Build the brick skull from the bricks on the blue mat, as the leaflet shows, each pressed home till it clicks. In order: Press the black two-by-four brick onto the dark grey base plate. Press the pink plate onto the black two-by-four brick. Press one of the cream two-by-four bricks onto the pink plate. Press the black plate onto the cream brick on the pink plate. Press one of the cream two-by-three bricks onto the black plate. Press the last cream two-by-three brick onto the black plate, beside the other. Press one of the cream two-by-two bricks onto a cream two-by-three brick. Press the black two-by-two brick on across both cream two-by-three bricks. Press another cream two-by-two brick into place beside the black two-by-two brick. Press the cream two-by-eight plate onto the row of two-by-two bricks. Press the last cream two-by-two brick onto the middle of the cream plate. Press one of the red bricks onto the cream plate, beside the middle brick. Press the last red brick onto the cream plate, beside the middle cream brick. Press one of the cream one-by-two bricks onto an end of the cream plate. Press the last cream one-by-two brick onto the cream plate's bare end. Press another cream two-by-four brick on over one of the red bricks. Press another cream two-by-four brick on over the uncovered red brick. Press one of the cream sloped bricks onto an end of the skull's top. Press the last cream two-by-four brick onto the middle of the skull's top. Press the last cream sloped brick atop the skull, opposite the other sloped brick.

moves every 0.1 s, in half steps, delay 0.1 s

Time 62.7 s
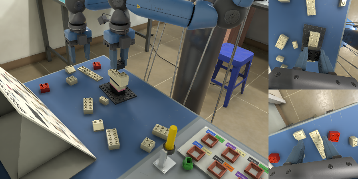C537 R452620463500600500582500557052e521547500 L493605429500600500582500557031e572546419

hold
hold
L498504499
L498510501
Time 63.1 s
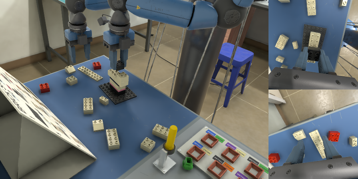C537 R452620463500600500582500557052e521547500 L493605429500600500583500557031e573546419

L498520501
L500526500
L502522499
L502514499
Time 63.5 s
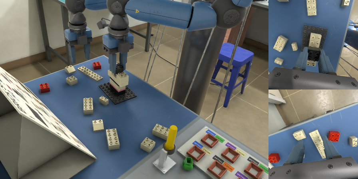C537 R452620463500600500582500557052e521547500 L493609429500600500583500556031e572546419

L501510498
L501508498
L500510500
L500514500
